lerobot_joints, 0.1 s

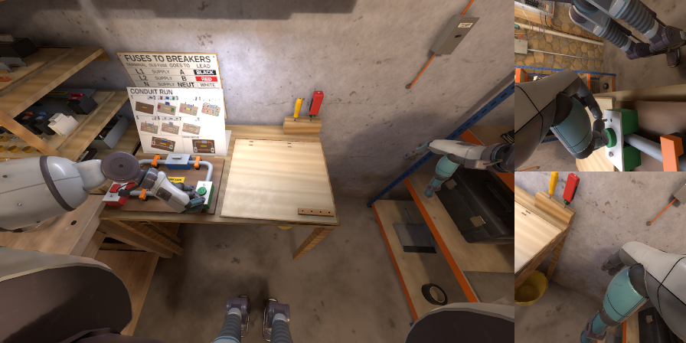R joints 10 115 -27 127 52 -26 64, 499 -485 1061, 0 0 -100, 100 1 0, 119, tips 21 -14 152, 30 130 154, 6 130 155. L joints 16 83 -34 129 113 -44 -130, 400 244 948, 53 -40 -75, 67 74 8, 0, tips 24 -44 133, 27 -67 135, 9 -55 85. Torso joints 548. Base. Head 6 54. Camera 128 7 1517, 58 6 -81, 10 -100 0
{"right_j1.pos": 10.0, "right_j2.pos": 115.1, "right_j3.pos": -27.3, "right_j4.pos": 127.4, "right_j5.pos": 51.8, "right_j6.pos": -25.6, "right_j7.pos": 64.4, "right_grip.pos": 100, "right_thumb_x.pos": 21.4, "right_thumb_y.pos": -13.6, "right_thumb_z.pos": 151.9, "right_index_x.pos": 29.9, "right_index_y.pos": 129.6, "right_index_z.pos": 153.6, "right_middle_x.pos": 5.8, "right_middle_y.pos": 130.3, "right_middle_z.pos": 154.5, "left_j1.pos": 16.1, "left_j2.pos": 82.5, "left_j3.pos": -33.8, "left_j4.pos": 129.5, "left_j5.pos": 113.4, "left_j6.pos": -43.8, "left_j7.pos": -129.9, "left_grip.pos": 0, "left_thumb_x.pos": 24.5, "left_thumb_y.pos": -44.4, "left_thumb_z.pos": 133.2, "left_index_x.pos": 27.5, "left_index_y.pos": -67.1, "left_index_z.pos": 135.5, "left_middle_x.pos": 8.9, "left_middle_y.pos": -54.9, "left_middle_z.pos": 84.6, "t1.pos": 548.1, "forward.pos": 0.0, "left.pos": 0.0, "turn_left.pos": 0.0, "pan.pos": 5.7, "tilt.pos": 54.4}

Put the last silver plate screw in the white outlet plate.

{"right_j1.pos": 10.0, "right_j2.pos": 115.1, "right_j3.pos": -27.2, "right_j4.pos": 127.4, "right_j5.pos": 51.8, "right_j6.pos": -25.6, "right_j7.pos": 64.4, "right_grip.pos": 100, "right_thumb_x.pos": 21.2, "right_thumb_y.pos": -13.5, "right_thumb_z.pos": 151.9, "right_index_x.pos": 30.0, "right_index_y.pos": 129.5, "right_index_z.pos": 153.6, "right_middle_x.pos": 5.7, "right_middle_y.pos": 130.2, "right_middle_z.pos": 154.5, "left_j1.pos": 15.8, "left_j2.pos": 81.9, "left_j3.pos": -33.6, "left_j4.pos": 128.4, "left_j5.pos": 115.2, "left_j6.pos": -44.6, "left_j7.pos": -132.6, "left_grip.pos": 0, "left_thumb_x.pos": 24.6, "left_thumb_y.pos": -46.5, "left_thumb_z.pos": 132.2, "left_index_x.pos": 27.8, "left_index_y.pos": -64.7, "left_index_z.pos": 134.3, "left_middle_x.pos": 8.9, "left_middle_y.pos": -54.9, "left_middle_z.pos": 83.9, "t1.pos": 548.1, "forward.pos": -0.1, "left.pos": -0.1, "turn_left.pos": 0.0, "pan.pos": 5.8, "tilt.pos": 54.4}
